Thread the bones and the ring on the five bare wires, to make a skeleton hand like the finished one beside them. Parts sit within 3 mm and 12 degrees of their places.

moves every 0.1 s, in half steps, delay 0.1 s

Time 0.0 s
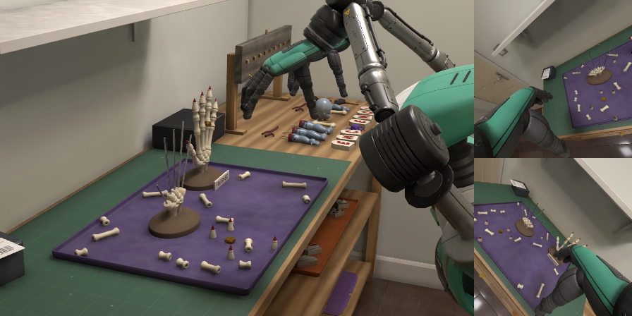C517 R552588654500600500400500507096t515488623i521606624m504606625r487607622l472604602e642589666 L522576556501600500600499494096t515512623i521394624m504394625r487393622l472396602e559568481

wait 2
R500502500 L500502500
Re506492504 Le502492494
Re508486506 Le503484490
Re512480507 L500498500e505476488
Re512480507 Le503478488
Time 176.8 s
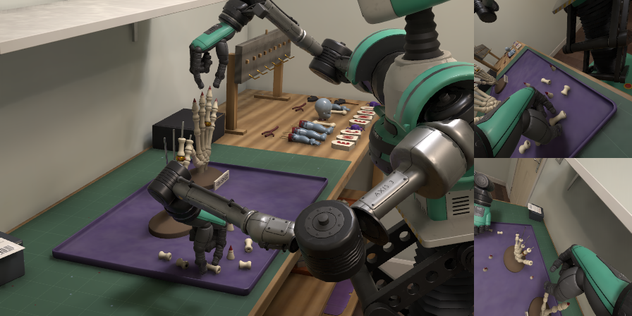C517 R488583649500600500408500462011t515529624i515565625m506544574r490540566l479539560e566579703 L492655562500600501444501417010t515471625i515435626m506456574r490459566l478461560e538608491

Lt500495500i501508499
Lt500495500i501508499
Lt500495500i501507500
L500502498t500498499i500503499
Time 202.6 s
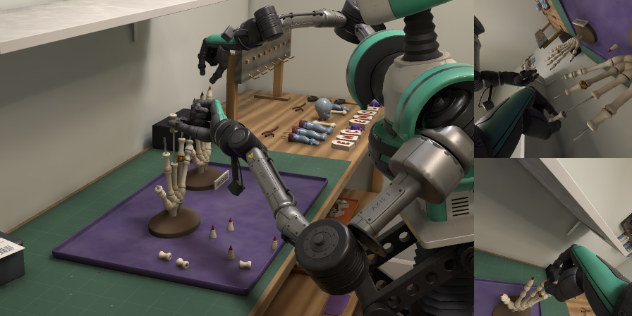C517 R487583674471592527433461563011t515529624i515565625m506544574r490540566l479539560e580553704 L472599614406496534466507406000t516465624i516444626m507455563r490457556l478459551e541619501

hold
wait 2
L502500500
hold
hold
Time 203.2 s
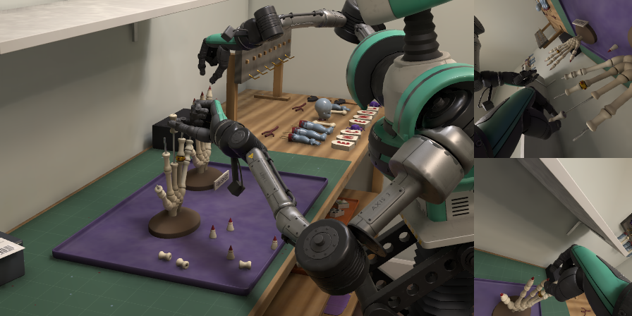C517 R487583674471592527433461563011t515529624i515565625m506544574r490540566l479539560e580553704 L472599614406496534466507406000t516465624i516444626m507455563r490457556l478459551e541619501

hold
L500528502
L500558502
L500572502
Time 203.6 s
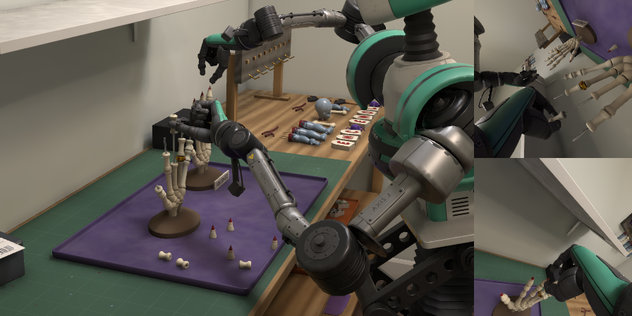C517 R487583674471592527433461563011t515529624i515565625m506544574r490540566l479539560e580553704 L472602614406496534466507406000t516465625i516444626m507455563r490457556l478459551e544622502

L500564502
L500548502
L500532500
L500514500
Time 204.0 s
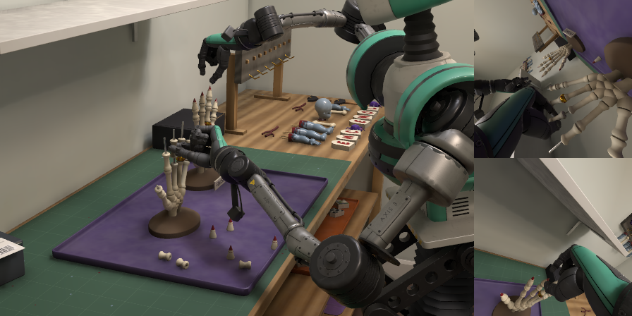C517 R487583674471592527433461563011t515529624i515565625m506544574r490540566l479539560e580553704 L473614615406496534466507406000t516465625i516444626m507455563r490457556l478459551e549627503

L500506500
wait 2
Lt501495499i501504499
Lt499500500i500501500
Lt500501500i500499500
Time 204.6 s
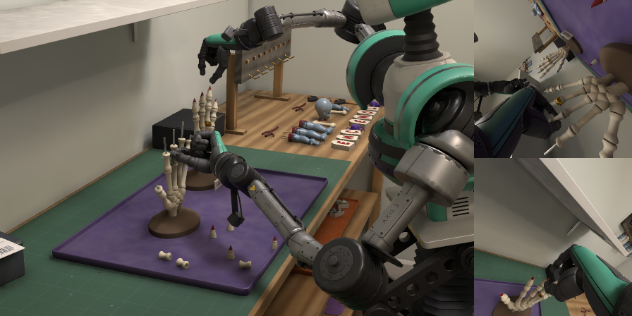C517 R487583674471592527433461563011t515529624i515565625m506544574r490540566l479539560e580553704 L473616615406496534466507406001t516465625i516444626m507455563r490457556l478459551e549628503

Lt500501500i499498500
Lt501502500i500498500
Lt500502500i499497500
Lt500506499i499492499m500501504r500501504l500500502
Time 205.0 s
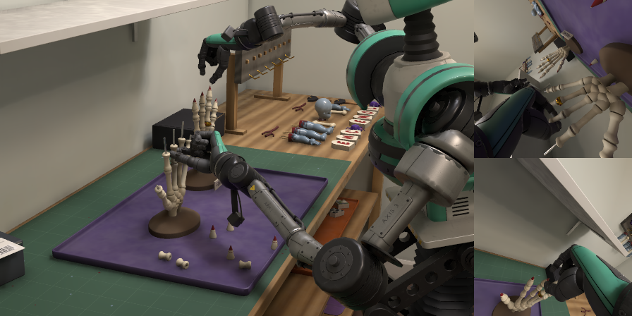C517 R487583674471592527433461563011t515529624i515565625m506544574r490540566l479539560e580553704 L473616615406496534466507406004t516468625i516442626m507455563r490457556l478459551e549628503

Lt499504499i499493499l500501503
Lt500502500m500501508r500502507l501502506
Lm500500505
L504498500m500499504r500499503l500500503
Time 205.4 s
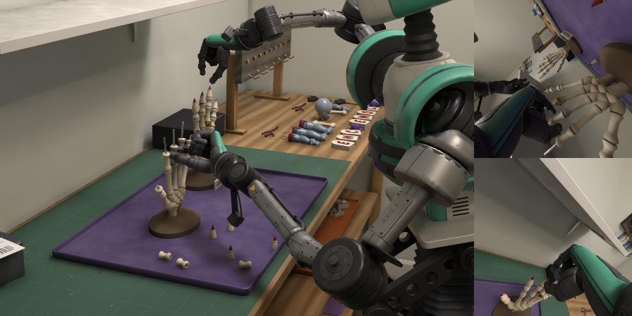C517 R487583674471592527433461563011t515529624i515565625m506544574r490540566l479539560e580553704 L473616615406496534466507406011t515472624i515435625m507456569r490459562l478460556e549628503

L512494495i500501500m500500502r500500502l500500502
L523492487498500496500m499500502r500500502
L533494474497498488500m499500502
L530502464495498478500m500500502l501500501
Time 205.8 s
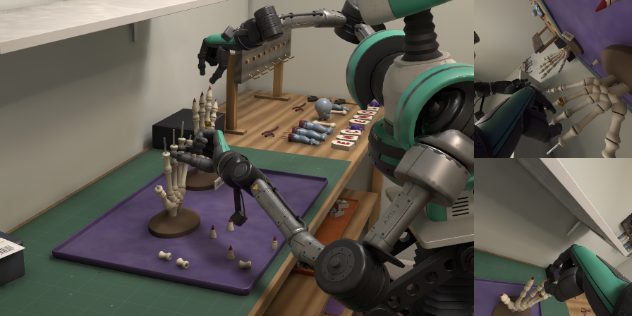C517 R487583674471592527433461563011t515529624i515565625m506544574r490540566l479539560e580553704 L476615613406498534466507406011t515471625i515435625m506456572r490459565l478461558e550627499

L518516457492498470500m500500502r500501501
L504528454490498464500
L496536452488498461500
L498536452486498461500
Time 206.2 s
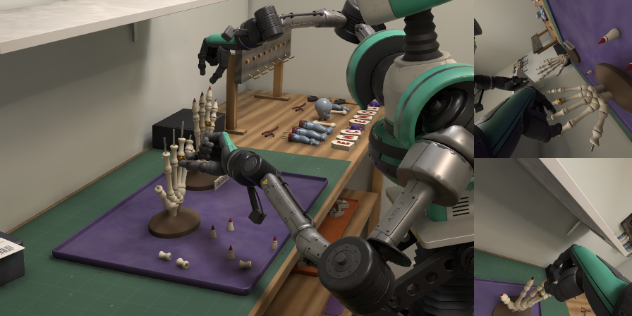C517 R487583674471592527433461563011t515529624i515565625m506544574r490540566l479539560e580553704 L479619604407520532470509405011t515471625i515435625m506456574r490460566l479461559e547619489

L507534450486498461500
L519530447486498461500
L527526447488496461500
L533522450490492460500
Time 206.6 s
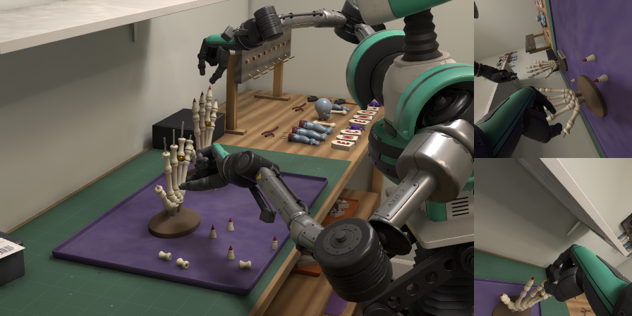C517 R487583674471592527433461563011t515529624i515565625m506544574r490540566l479539560e580553704 L482627593416548527474508404011t515471625i515435625m506456574r490460566l479461559e546608479

L536518452492492458500
L536512454494492458500
L534508456494492460500
L532506458492492460500
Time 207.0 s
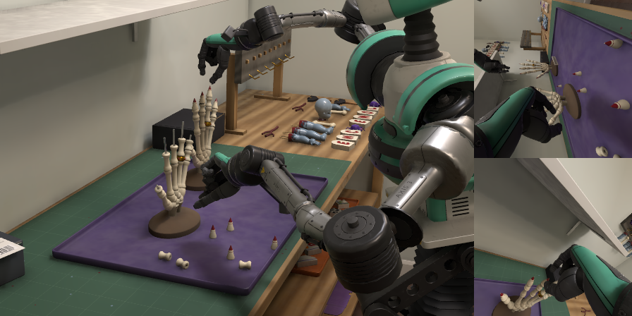C517 R487583674471592527433461563011t515529624i515565625m506544574r490540566l479539560e580553704 L490632583432571519482509402011t515471625i515435625m506456574r490460566l479461559e548602473

L528506459490494460500
L526508463490494458500
L526512469492496458500
L529520470492496458500
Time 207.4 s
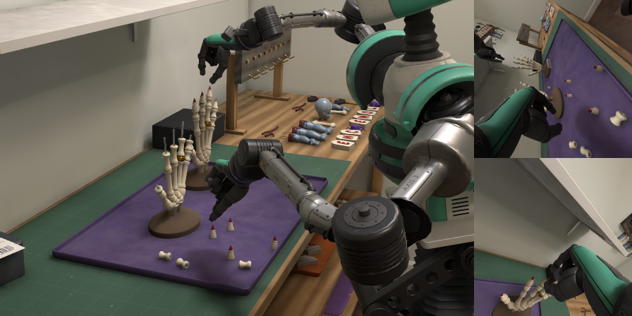C517 R487583674471592527433461563011t515529624i515565625m506544574r490540566l479539560e580553704 L497634575454588512489507401011t515471625i515435625m506456574r490460566l479461559e548597470

L531526472490496460500
L533532474490494460500
L533534476490494460500
L531532476490496464500
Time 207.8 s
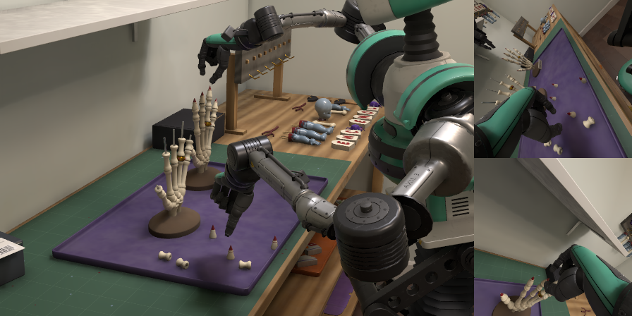C517 R487583674471592527433461563011t515529624i515565625m506544574r490540566l479539560e580553704 L503639570477597506493504400011t515471625i515435625m506456574r490460566l479461559e548597470

L527530477492498470500
L519528481495498478500
L509526489497498486500
L504518498
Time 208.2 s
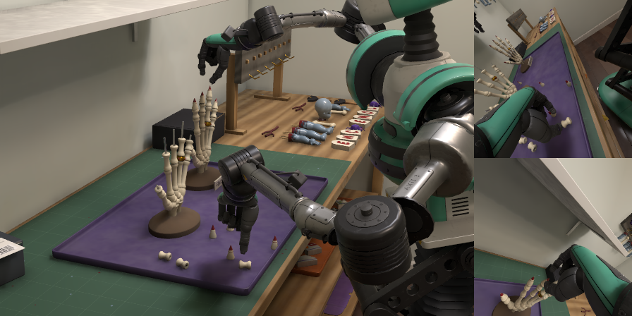C517 R487583674471592527433461563011t515529624i515565625m506544574r490540566l479539560e580553704 L509645565498600501496501400011t515471625i515435625m506456574r490460566l479461559e549598470

hold
L500502500500500500500
hold
hold
L500506500t500502499i500498500
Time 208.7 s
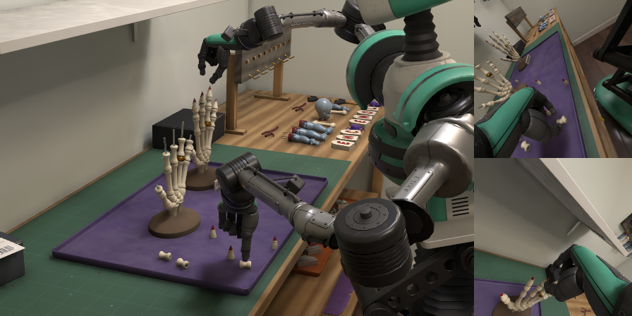C517 R487583674471592527433461563011t515529624i515565625m506544574r490540566l479539560e580553704 L510648565501600500496500400011t515471625i515435625m506456574r490460566l479461559e549599470

L500520500
L500530500498502500500t500502500
L500530500
L500522500
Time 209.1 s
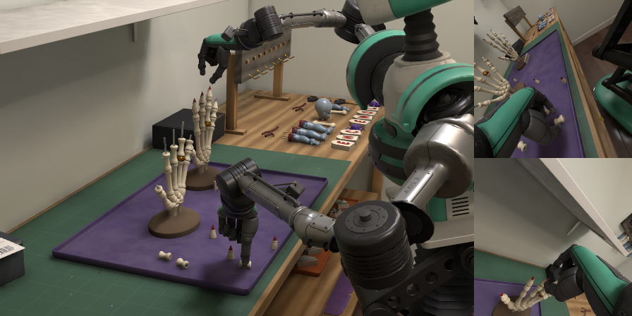C517 R487583674471592527433461563011t515529624i515565625m506544574r490540566l479539560e580553704 L510652565501600499496499400014t515473624i515434625m506456574r490460566l479461559e549600471

L500514500
L500508502
L500506502
Lt500499500
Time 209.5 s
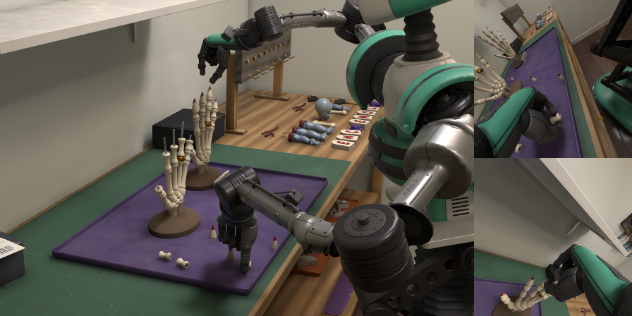C517 R487583674471592527433461563011t515529624i515565625m506544574r490540566l479539560e580553704 L510655565501600499496499400014t515474625i515434625m506456574r490460566l479461559e550601471

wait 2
Lt500494500i500503501
L500504498
L500502498t500493499i500504500
Lt500494500i501506500
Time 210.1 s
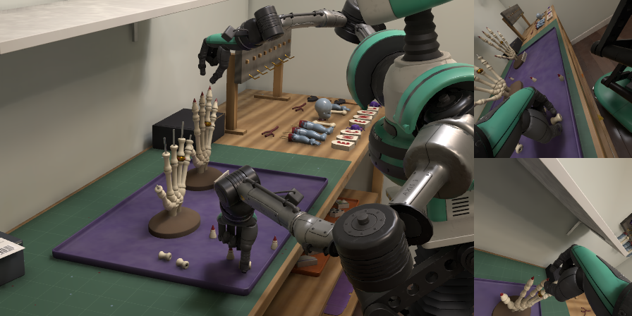C517 R487583674471592527433461563011t515529624i515565625m506544574r490540566l479539560e580553704 L510655565501600500495500400009t515469625i515436626m506456574r490460566l479461559e550601471

Li501507500
Lt500496500i501506500
Lt500495500i501508500
Lt500497499i500506498
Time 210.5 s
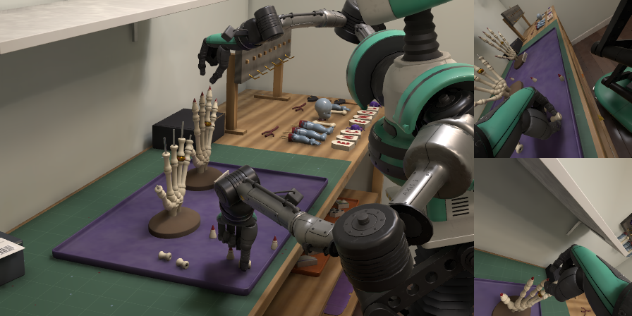C517 R487583674471592527433461563011t515529624i515565625m506544574r490540566l479539560e580553704 L510654565501600500496500400002t515465625i516440627m506456574r490460566l479461559e550601471

L502502498t500493497i501509496m500500498r500500498l500500499
Lt501490496i502510495m500500497r500500497l500500497
Lm500500497
L500500500t501489497i501508498m500500497r500500497l501499497
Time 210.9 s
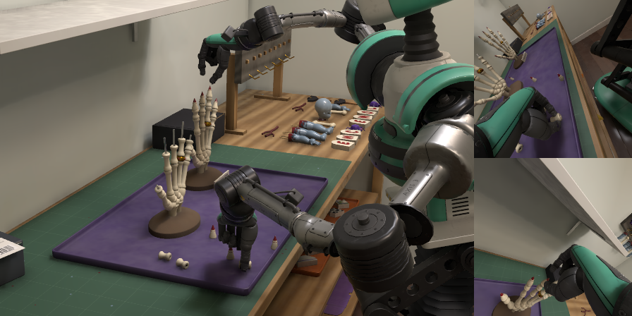C517 R487583674471592527433461563011t515529624i515565625m506544574r490540566l479539560e580553704 L510655565501600499496499400001t515465624i516443625m506456572r490460564l479461557e550601471

Lt501490497m500500497r500500497
hold
Lm500500497r500500497l500500498
L500494500
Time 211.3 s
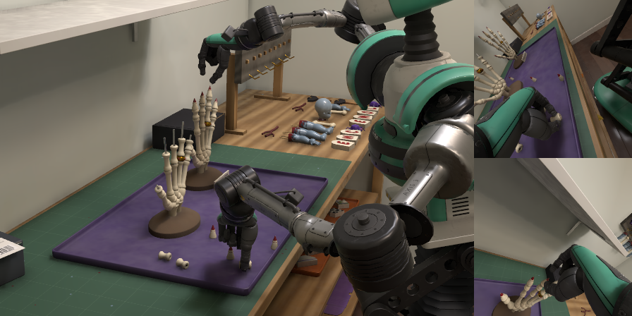C517 R487583674471592527433461563011t515529624i515565625m506544574r490540566l479539560e580553704 L510655565501600499496499400000t515465624i516443626m506456569r490460561l479460555e550601471

L500480500m500500497r500499497l500500498
L494462506498496506500
L487446517495492518500t501489497m500500497r500499498l500499498
L481440527491488526500
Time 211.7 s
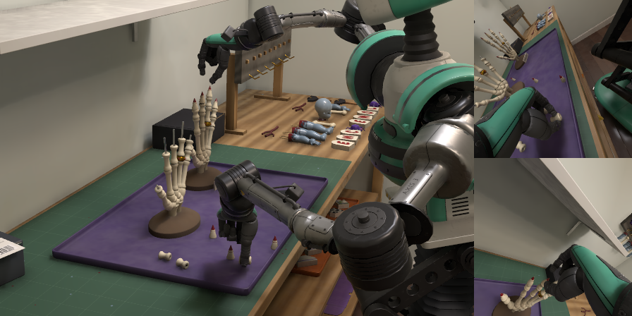C517 R487583674471592527433461563011t515529624i515565625m506544574r490540566l479539560e580553704 L509650565498600498497498400001t515465624i516443626m506456566r490459558l479460553e548599471

L476442535490486533500
L470446542490482535500t501490497m500499498r500499499l500499499
L468446546490480535500
L468446546488480535500
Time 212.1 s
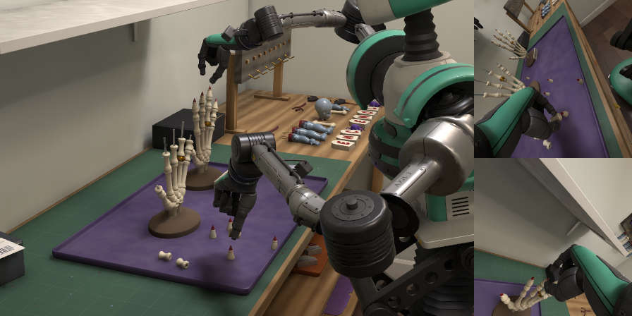C517 R487583674471592527433461563011t515529624i515565625m506544574r490540566l479539560e580553704 L503638572477597490509492401001t515465624i516443626m506455563r490459556l478458551e541596477

L468448540488482537500r499498499
L470450534492486538500
L471452526496490540500
L475458523500494540500
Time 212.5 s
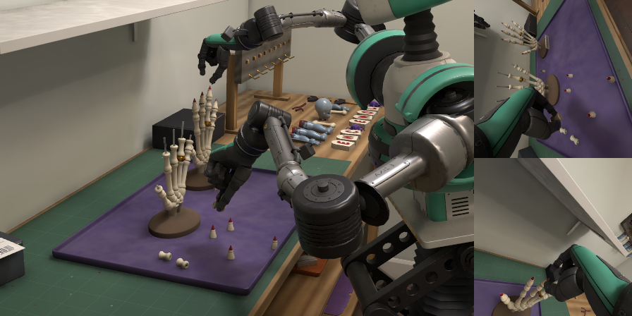C517 R487583674471592527433461563011t515529624i515565625m506544574r490540566l479539560e580553704 L495627580455587479523489403001t515465624i516443626m506454563r490457555l478458551e533594485

L477466523500498540500
L481476527502500542500
L486482533502502542500e493506520
L488486535504504542500e495510520
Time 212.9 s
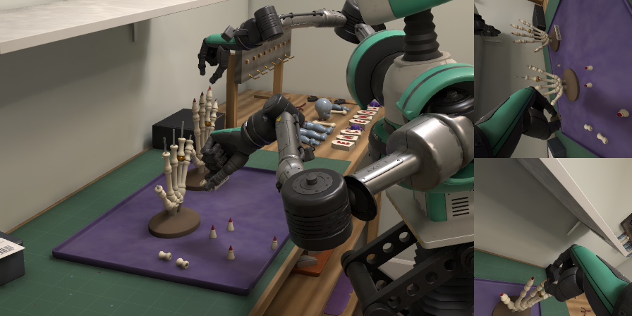C517 R487583674471592527433461563011t515529624i515565625m506544574r490540566l479539560e580553704 L489620585432571479527497404001t515465624i516443626m506454562r490457555l478458551e531595490

L486484535504506542500
L484484533506510540500
L477474529508514538500
L473466523510518536500
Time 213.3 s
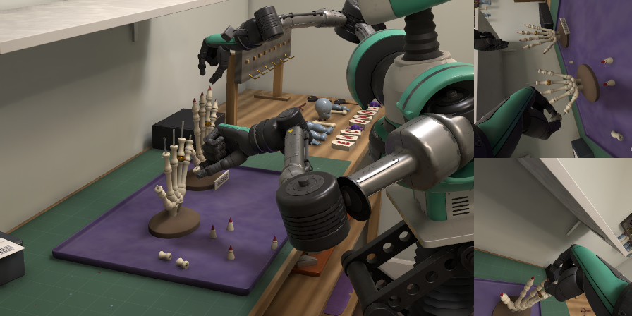C517 R487583674471592527433461563011t515529624i515565625m506544574r490540566l479539560e580553704 L486617591416552483523506403001t515465624i516443626m506454562r490457555l478458551e531597492

L467456518510522536500
L463448514508522536500
L459444514508522536500
L457448516510520534500e503496490
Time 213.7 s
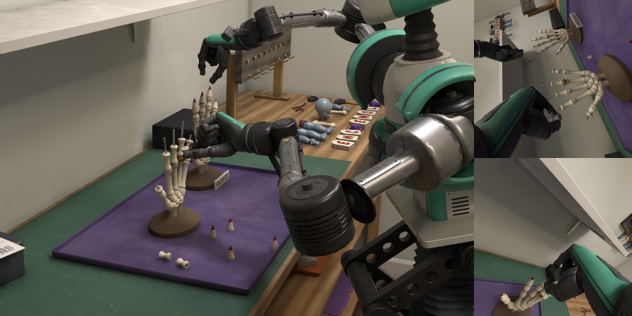C517 R487583674471592527433461563011t515529624i515565625m506544574r490540566l479539560e580553704 L478606597404527500504516401001t515465624i516443626m506454562r490457555l478458551e533597489

L459458520510520532500
L463474520507516526500
L471494518505510518500
L479504511
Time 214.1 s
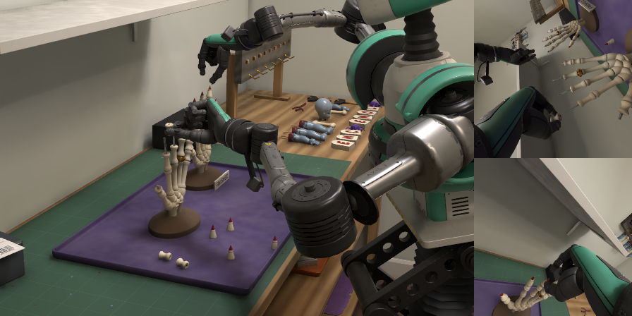C517 R487583674471592527433461563011t515529624i515565625m506544574r490540566l479539560e580553704 L470598601401507513488521403001t515465624i516443626m506454562r490457555l478458551e533599489

hold
hold
hold
hold
L502504500502500500500
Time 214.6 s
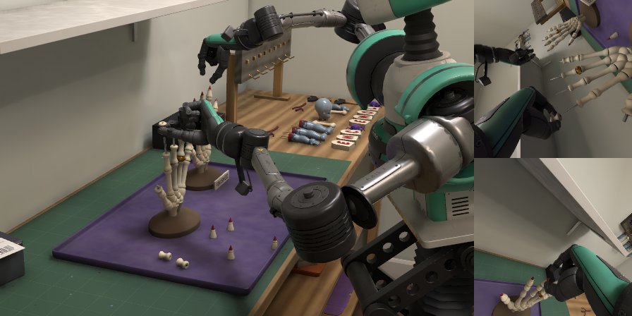C517 R487583674471592527433461563011t515529624i515565625m506544574r490540566l479539560e580553704 L468599602401505514487522403001t515465624i516443626m506454562r490457555l478458551e533600490

L504508502504500500500t502490497
L502510502
L502510502502500500500
L500510502
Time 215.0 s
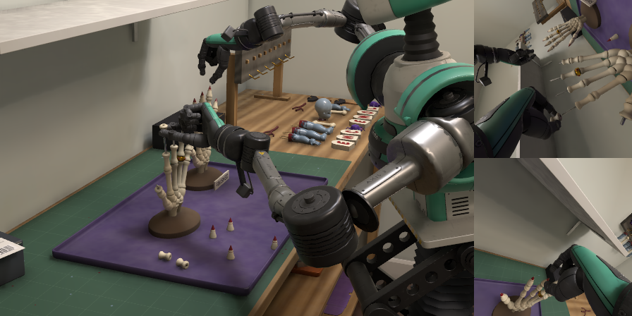C517 R487583674471592527433461563011t515529624i515565625m506544574r490540566l479539560e580553704 L468600602401505514487523404001t516465625i516443626m506454562r490457555l478458551e534603491

L502512502
L502510502
L502510502
hold
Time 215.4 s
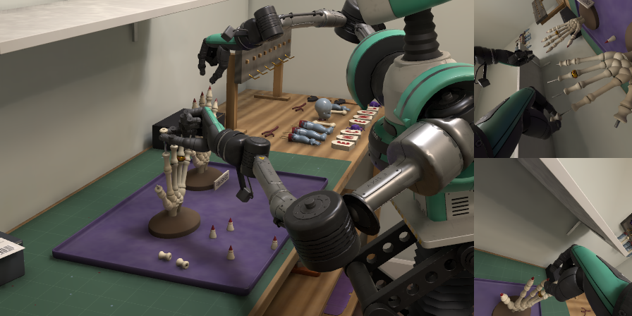C517 R487583674471592527433461563011t515529624i515565625m506544574r490540566l479539560e580553704 L468603603401504514487524404001t516465625i516443626m506454562r490457555l478458551e535605491

hold
hold
L502512502
L502524506
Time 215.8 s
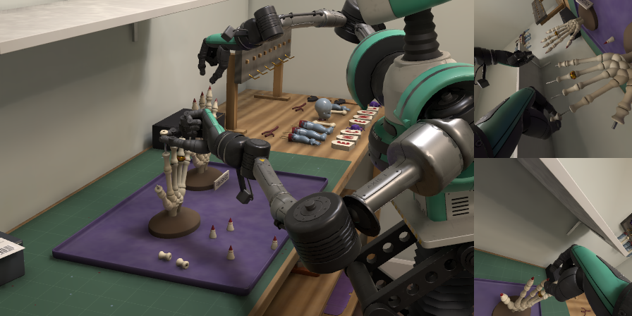C517 R487583674471592527433461563011t515529624i515565625m506544574r490540566l479539560e580553704 L468603603401504514487524404001t516465625i516443626m506454562r490457555l478458551e535605492

L502532508
L502530506
L502520502
hold
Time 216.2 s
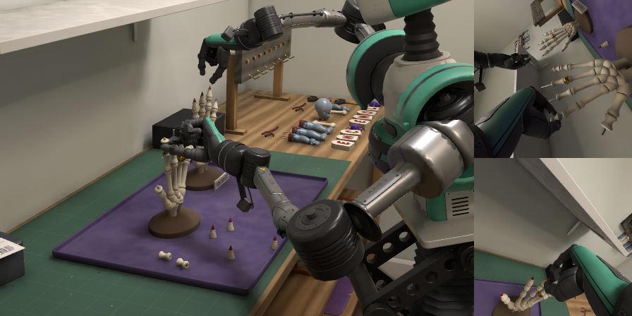C517 R487583674471592527433461563011t515529624i515565625m506544574r490540566l479539560e580553704 L469609604401505514487524404001t516465625i516443626m506454562r490457555l478458551e537609493

hold
Lt501492497i501506498
Lt500497499i500502499
Lt500501500i500499500
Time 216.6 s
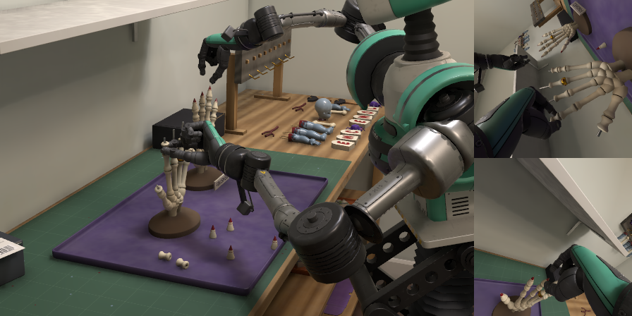C517 R487583674471592527433461563011t515529624i515565625m506544574r490540566l479539560e580553704 L469610604401505514487524404001t516465624i516443626m506454562r490457555l478458551e537610493

Lt500502500i500499500
Lt500502500i500498500
Lt500502500
Lt500505500i499494500m500500502r500501501l500501501
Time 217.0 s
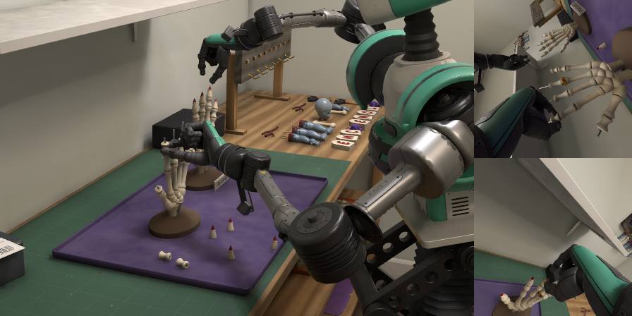C517 R487583674471592527433461563011t515529624i515565625m506544574r490540566l479539560e580553704 L469610604401505514487524404004t515467624i516441626m506454562r490457555l478458551e537610493

Lm500503504r500501502l501503503
Lm500501504r500502506l501503504
Lm500501507r500501504l501501505
L502498500m500500505r500501506l500500504
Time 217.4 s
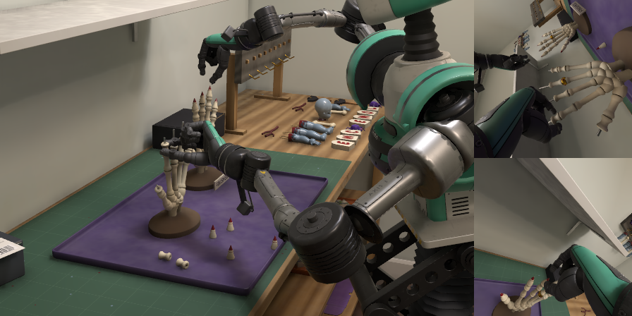C517 R487583674471592527433461563011t515529624i515565625m506544574r490540566l479539560e580553704 L469610604401505514487524404011t515471624i515435626m506456566r490459559l478461554e537610493

L508494500m500500503r500501505l500500502e498492494
L518490495500500498500m500500502l500500502e497486488
L529486488498502492500m500500502r500500502
L539484482493504484500r500500501l501500502
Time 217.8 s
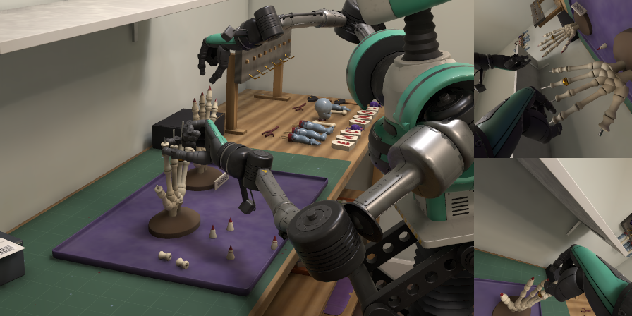C517 R487583674471592527433461563011t515529624i515565625m506544574r490540566l479539560e580553704 L471609604401506514487524404011t515471624i515434626m507457571r490460565l478461558e537607491

L537488476489506475500m500500502r500500501
L529496476484506469500m500500502
L519504483480502465500l500500501
L514506491476498465500
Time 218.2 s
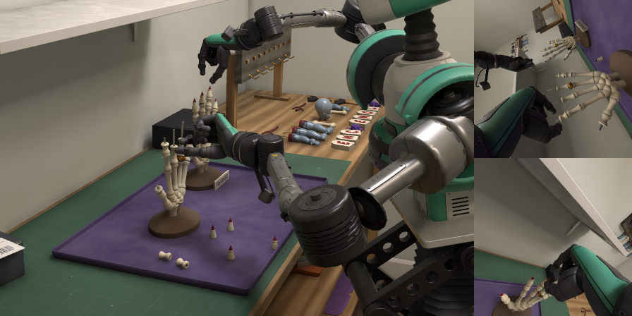C517 R487583674471592527433461563011t515529624i515565625m506544574r490540566l479539560e580553704 L478608599404524517487518402011t515471624i515434626m507457573r490460566l479461559e534594485

L508510494476496463500
L502516494478496463500e477422513
L495524486480498463500
L491530476482498461500
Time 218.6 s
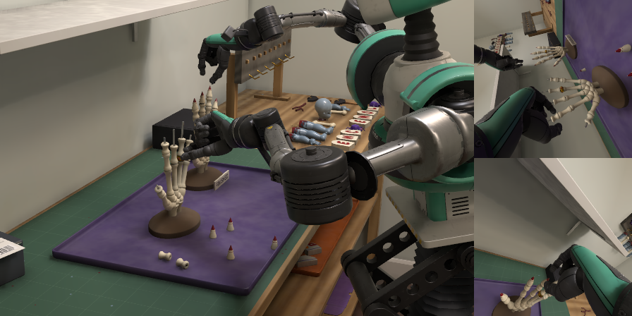C517 R487583674471592527433461563011t515529624i515565625m506544574r490540566l479539560e580552704 L479611597413549509492504400011t515471624i515434626m507457574r490460566l478461560e529578486

L486540461484502459500
L481546451488504459500
L477550449492506458500
L480552455492506458500
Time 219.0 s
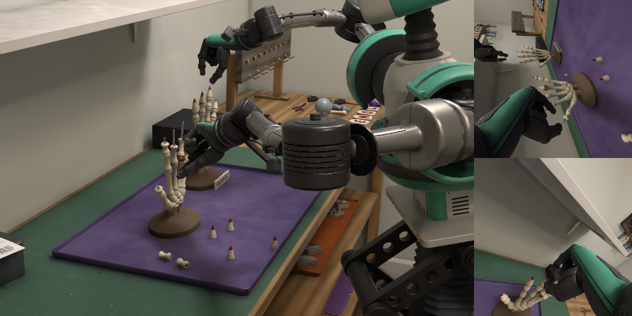C517 R487583674471592527433461563011t515529624i515565625m506544574r490540566l479539560e580552704 L477619590428569504491497400011t515471624i515434626m507457574r490460566l478461560e530571485

L484546467492504458500
L489542477492504458500
L489538479494508460500
L489536477496514460500
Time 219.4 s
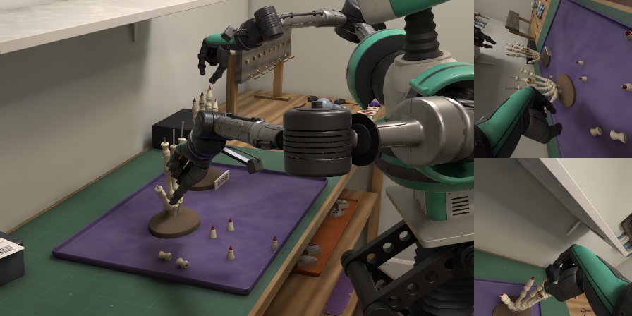C517 R487583674471592527433461563011t515529624i515565625m506544574r490540566l479539560e580553704 L474631582453588502486495401011t515471624i515434626m507457574r490460566l478461560e529569486

L488532471498520462500
L486532469500522464500
L482534469498520466500
L481536475494518466500
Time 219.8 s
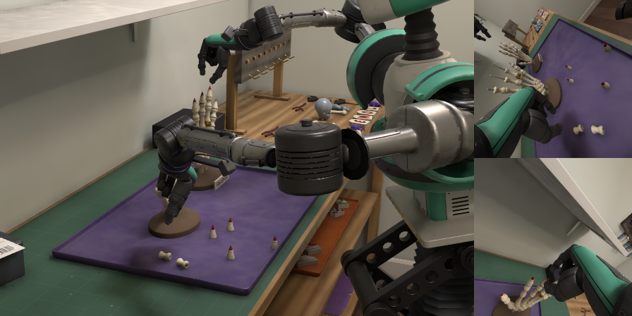C517 R487583674471592527433461563011t515529624i515565625m506544574r490540566l479539560e580553704 L472638576478597505472499404011t515471624i515434626m507457574r490460566l478461560e527578491

L481536483492514470500
L486536491491508474500
L492530496493504482500
L496524498495502490500
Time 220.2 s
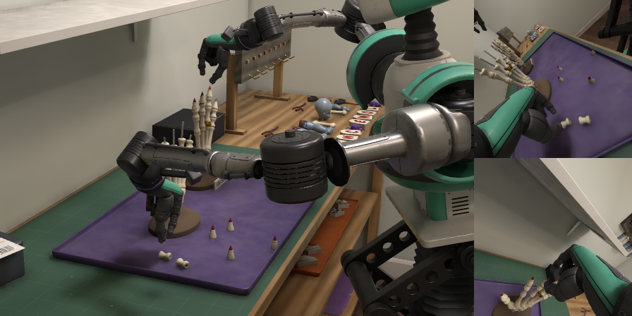C517 R487583674471592527433461563011t515529624i515565625m506544574r490540566l479539560e580552704 L470645573497600502464501407011t515471624i515434626m507457574r490460566l478461560e524582501

hold
hold
L500500500
L500500500
